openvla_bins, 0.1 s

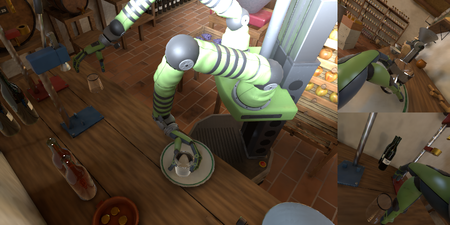R -396 -218 1126, -31 76 58, -83 8 -55, 113, tips 15 -23 142, 23 104 144, 6 105 144. L 49 212 853, -9 92 -37, -98 -1 21, 69, tips 15 2 145, 23 -83 145, 5 -80 144. Camera 810, -1 -67 -74

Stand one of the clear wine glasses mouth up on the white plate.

128 128 128 128 128 128 245 128 128 128 128 128 128 128 128 128 128 129 129 128 128 128 117 128 128 128 128 128 128 128 128 128
